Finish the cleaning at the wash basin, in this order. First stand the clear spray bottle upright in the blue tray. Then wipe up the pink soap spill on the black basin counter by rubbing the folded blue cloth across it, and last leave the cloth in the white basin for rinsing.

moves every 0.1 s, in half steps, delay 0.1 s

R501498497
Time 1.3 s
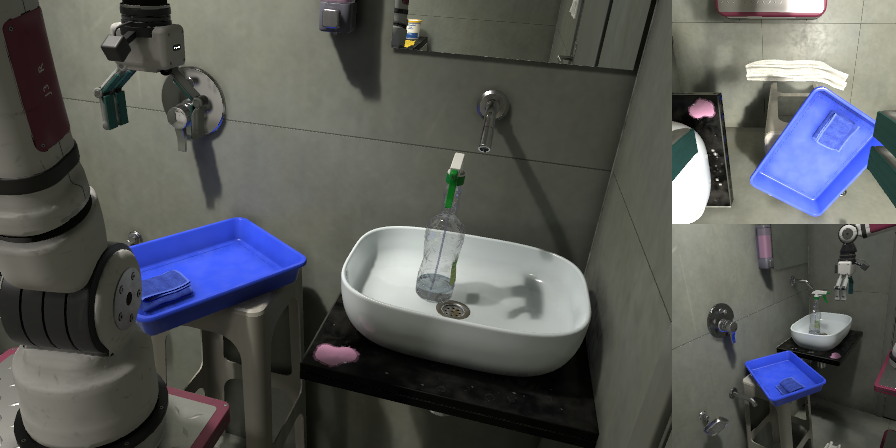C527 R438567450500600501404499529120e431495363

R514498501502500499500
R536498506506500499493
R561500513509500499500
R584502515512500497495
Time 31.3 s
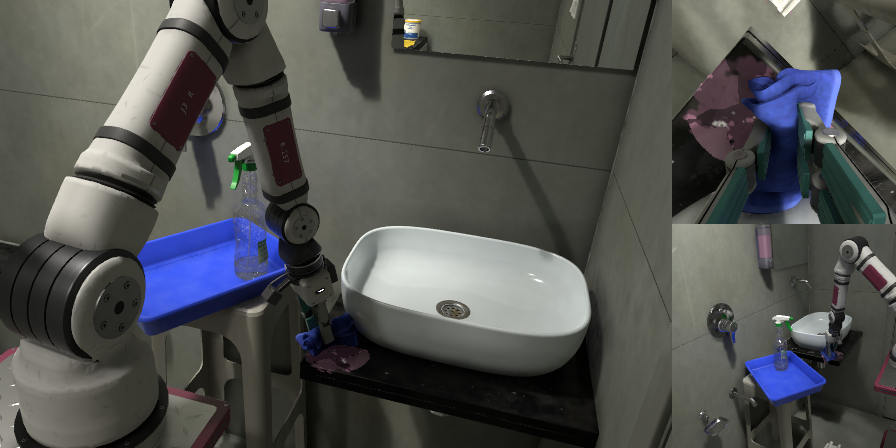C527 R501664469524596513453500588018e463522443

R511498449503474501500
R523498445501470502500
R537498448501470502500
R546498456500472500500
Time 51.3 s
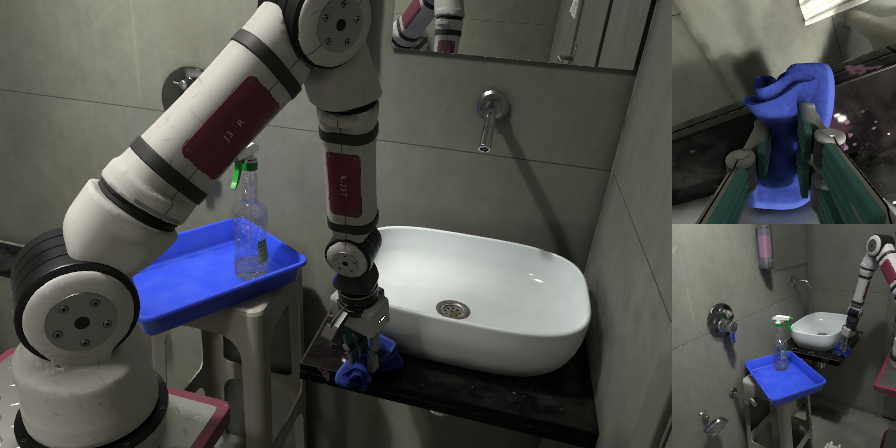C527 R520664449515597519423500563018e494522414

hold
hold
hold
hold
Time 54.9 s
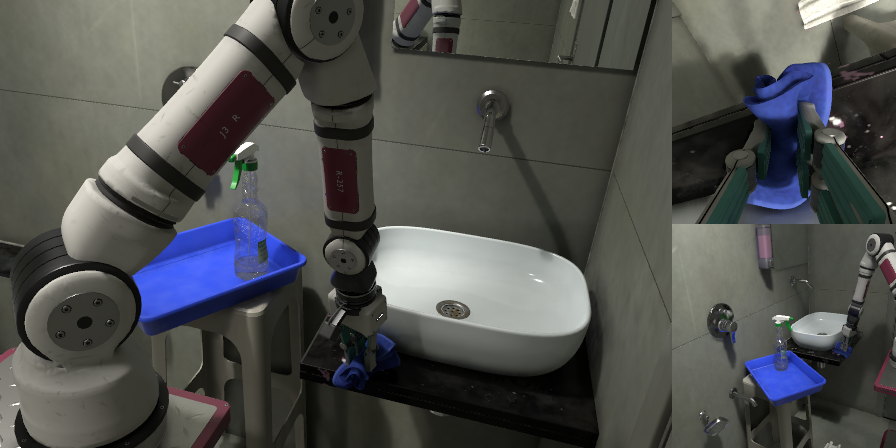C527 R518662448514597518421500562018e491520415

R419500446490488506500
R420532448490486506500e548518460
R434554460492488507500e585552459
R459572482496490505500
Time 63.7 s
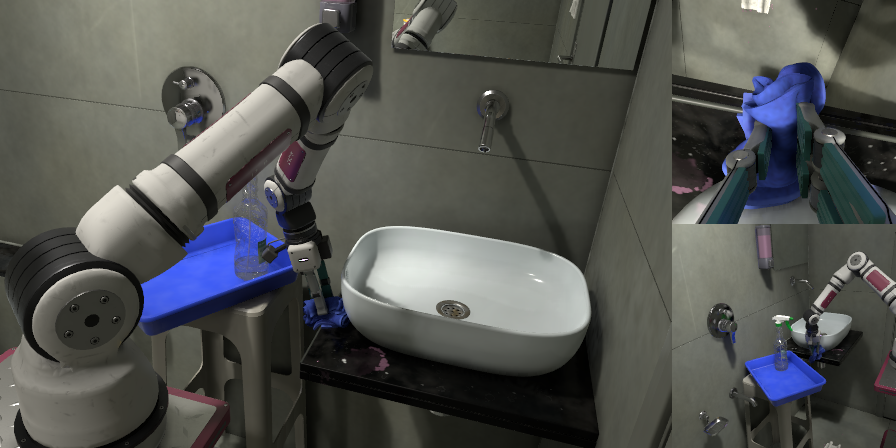C527 R500665492529596497508501600017e497542436

hold
hold
hold
hold
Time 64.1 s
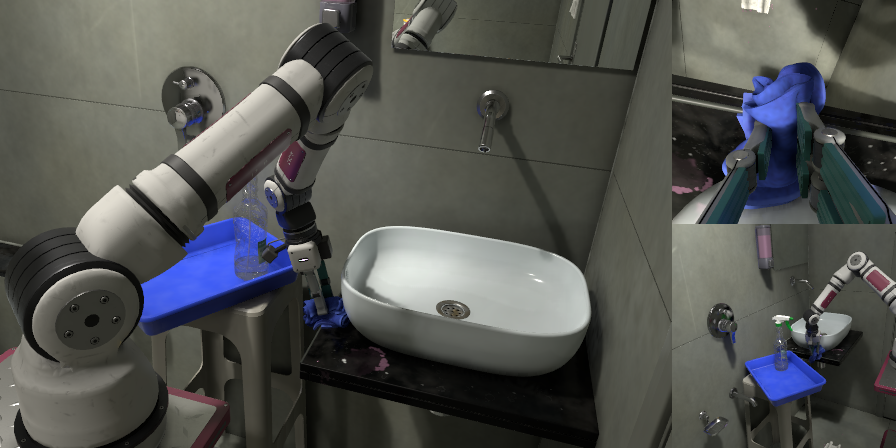C527 R500665492529596497508501600017e497542436

hold
hold
hold
hold
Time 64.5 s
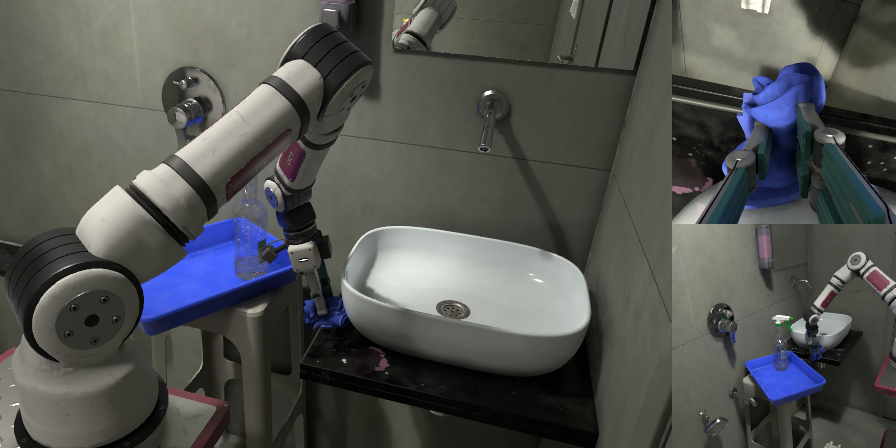C527 R500665492529596497508501600017e497542436

hold
hold
hold
hold
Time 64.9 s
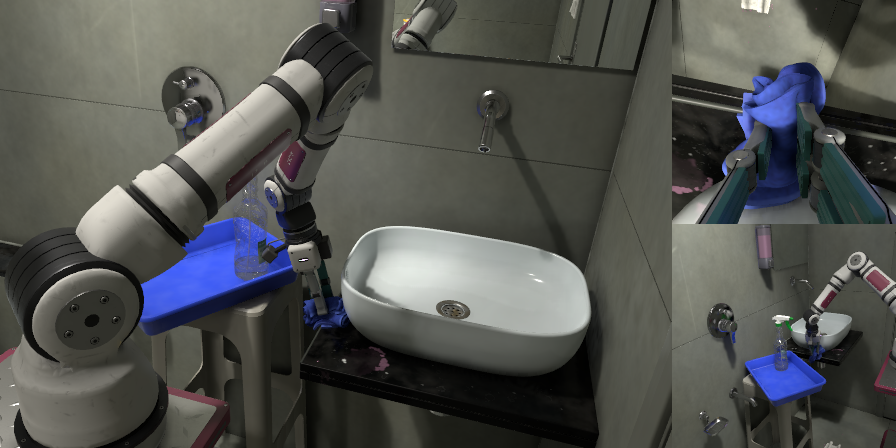C527 R500665492529596497508501600017e497542436

hold
hold
hold
hold
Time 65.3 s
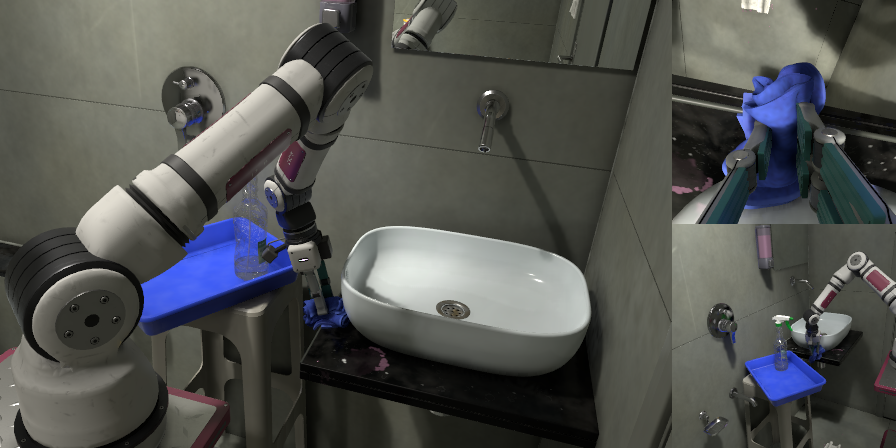C527 R500665492529596497508501600017e497542436

hold
hold
hold
hold
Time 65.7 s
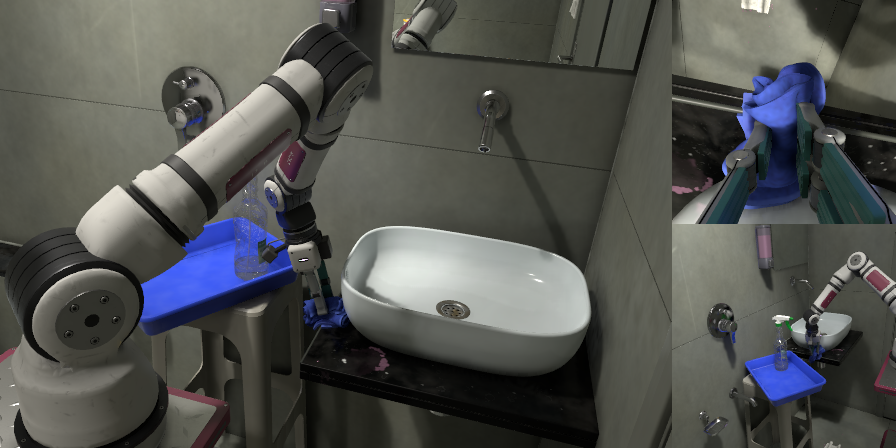C527 R500665492529596497508501600017e497542436

hold
hold
hold
hold
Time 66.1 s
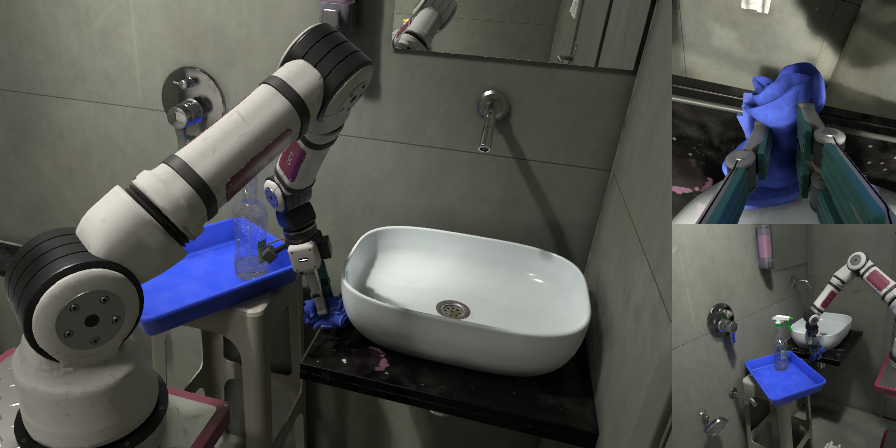C527 R500665492529596497508501600017e497542436

hold
hold
R496482493502490499500
R489460486502476499500
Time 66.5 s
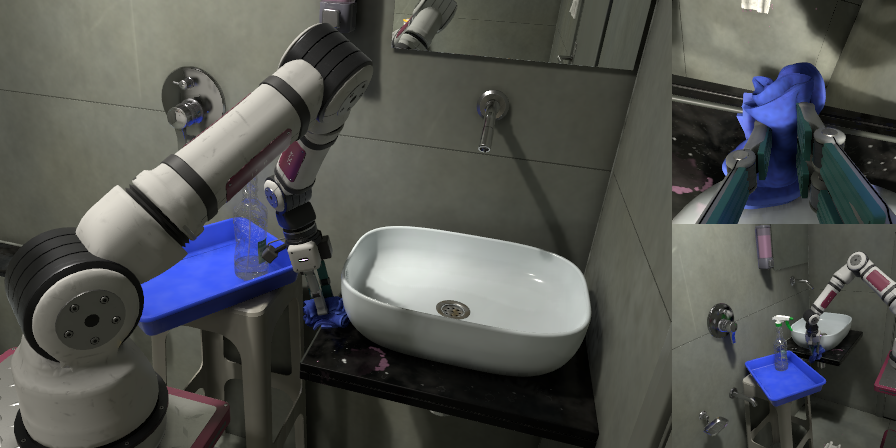C527 R500664492529596497507501600017e497542436

R488452472500468500500
R490456459500466500500
R491468445501464502500
R494480436500464500500
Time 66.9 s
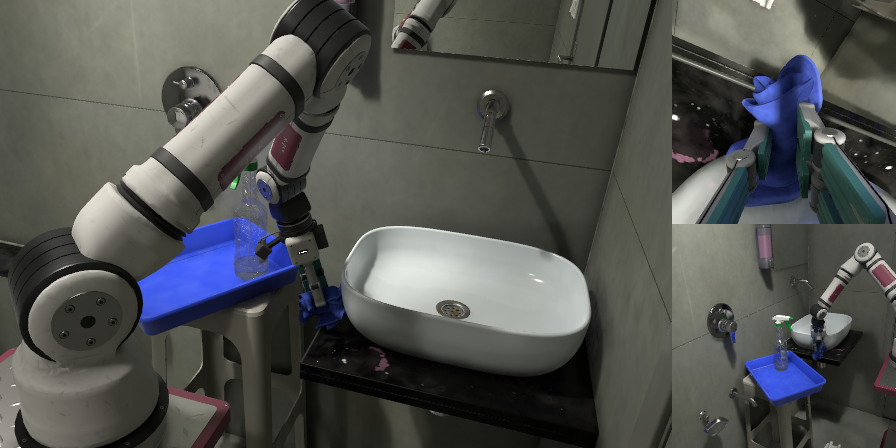C527 R498655486529595506483500598017e495532428

R500486433500464500500e504466444
R506488431500462500500
R515492435501462502500
R520494437500462500500
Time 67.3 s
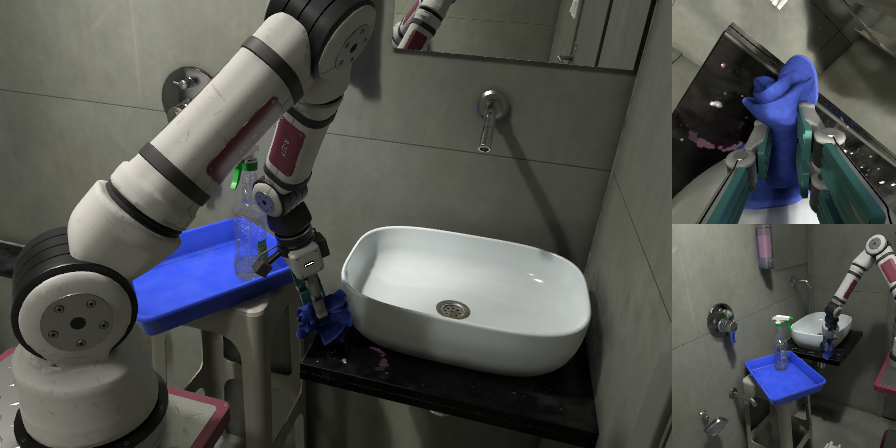C527 R499653471527595513457500590017e495524416

R530494438500462500500
R540496441500462500500
R547498446500464500500e511492440
R549500452500464500500
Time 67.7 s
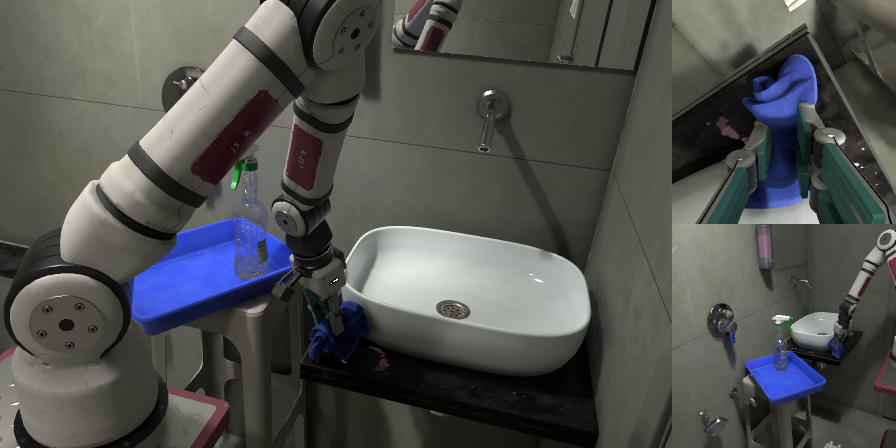C527 R506653458522595520434500575017e496519403

R553500459502462499500
R554500466500462500500
R548502476500466500500e499498494
R545502485500472500500e517510478
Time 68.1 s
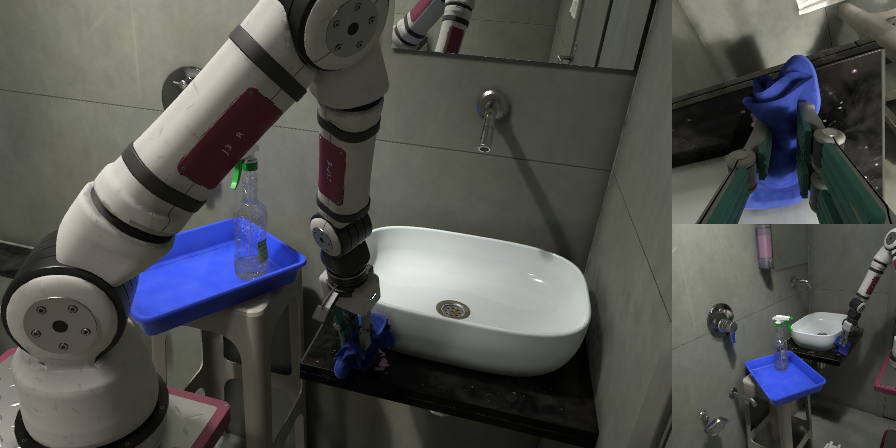C527 R516654450517595525418499558017e496518395

R540504485500474500500e539526451
R533518492502478499500e544534464
R526534496502486499500e538538494
R514544503502492499500e532538518
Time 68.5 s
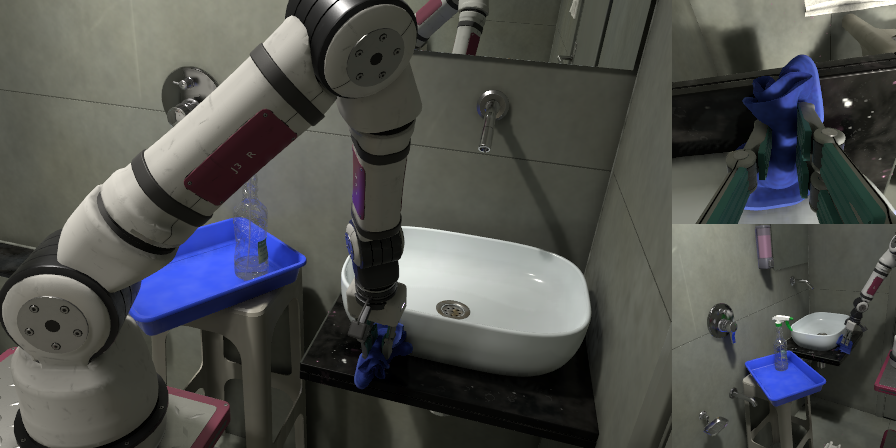C527 R526657448512595528409499542017e503522388

R504542507e526534524
R500524504e515520517
R497508502e508510505
R494504506503500498500e517518481
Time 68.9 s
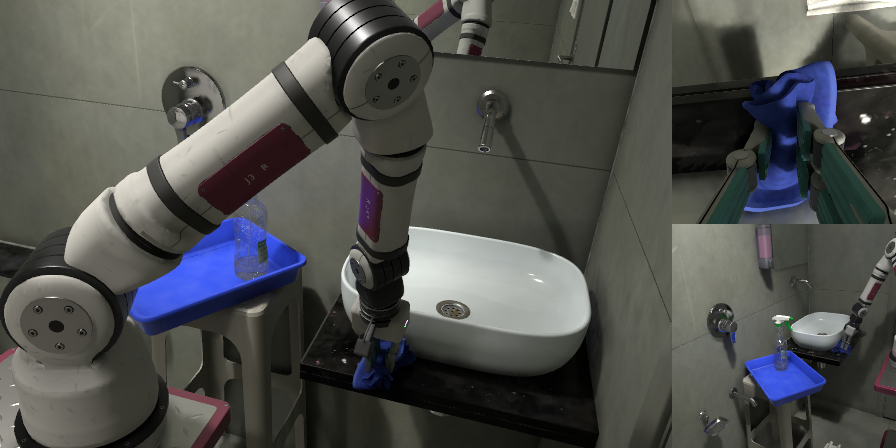C527 R527664448512595529408499540017e508528392

R491502517510504497500e527528463
R484502524510506497500e527530467
R479502524505508497500
R475502520502510499500
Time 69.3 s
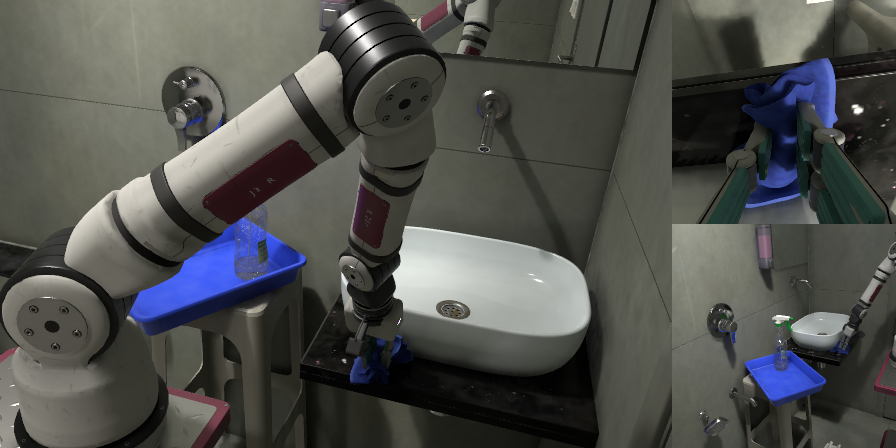C527 R525664451515594532410500544017e511531388

R474500515503512501500
R473500514503514501500
R471500515500514500500
R471500517500518500500
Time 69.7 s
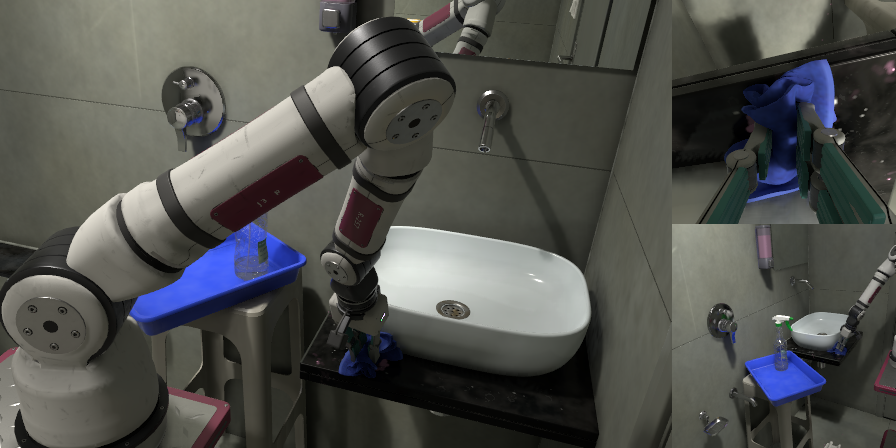C527 R520664455518593531415499552017e513534387

R472500519500520500500e517524509
R474500518500520500500e516524511
R474500515502520499500e510520517
R481500511502514499500e506514515
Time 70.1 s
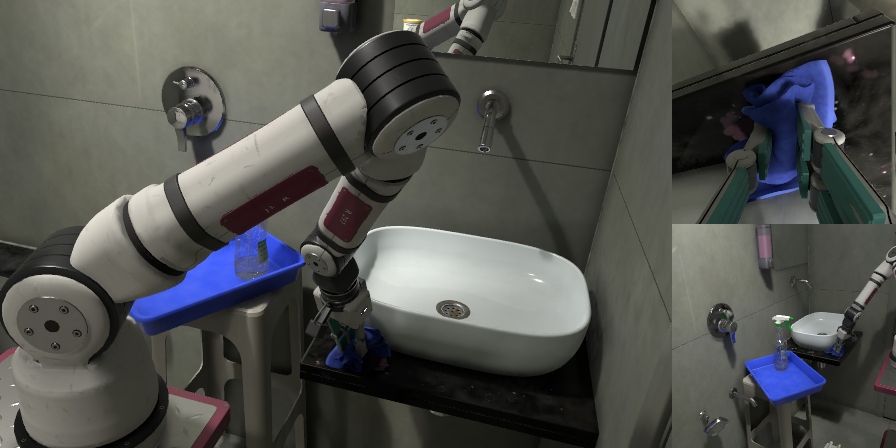C527 R515664458522593528421500562017e515537389

Re506508506
hold
hold
hold
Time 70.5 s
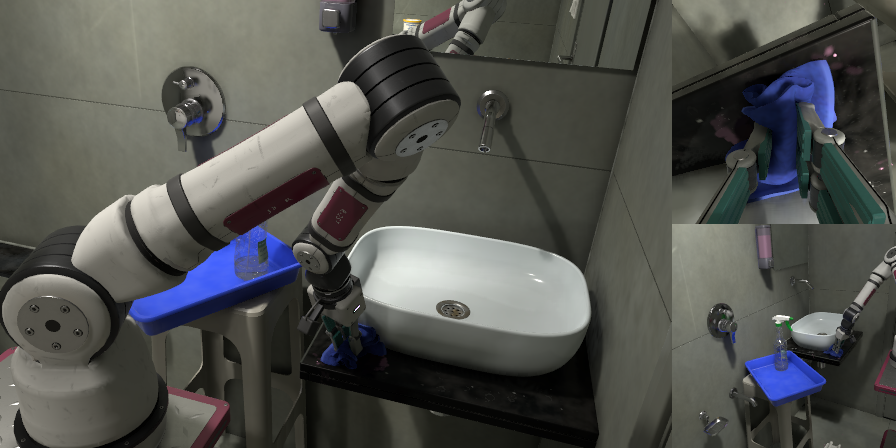C527 R513664460524593528425500566017e516538391

hold
hold
hold
hold
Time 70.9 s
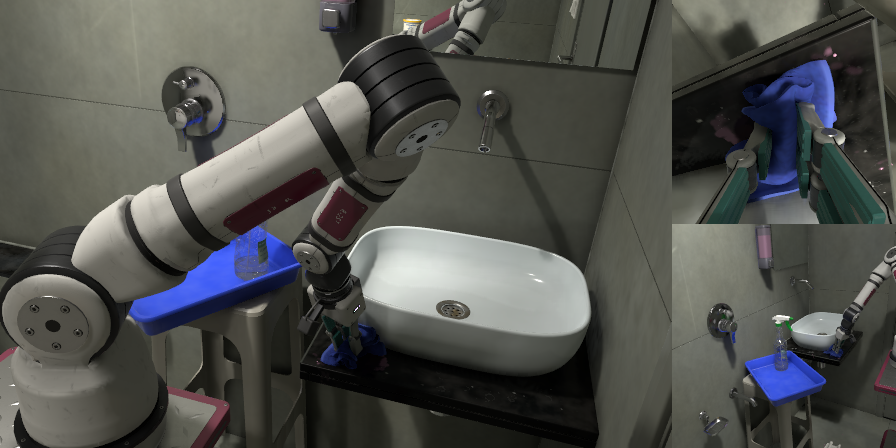C527 R513664460524593528425500566017e515538391

hold
hold
hold
hold
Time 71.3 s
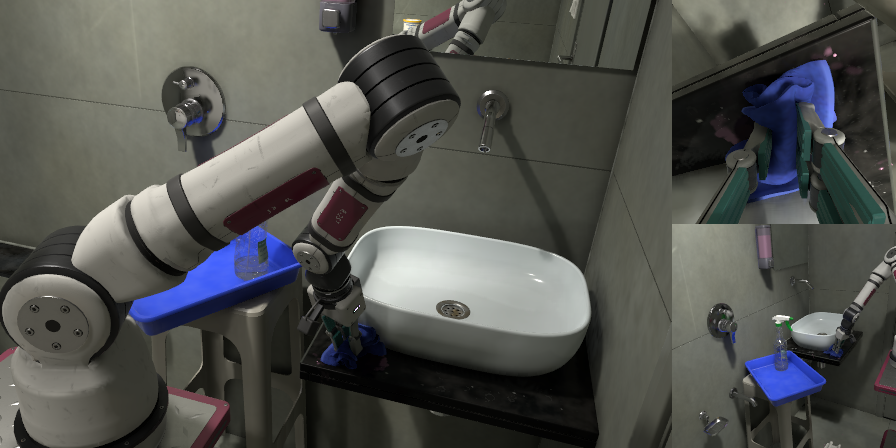C527 R513664460524593528425500566017e515538391

hold
hold
hold
hold
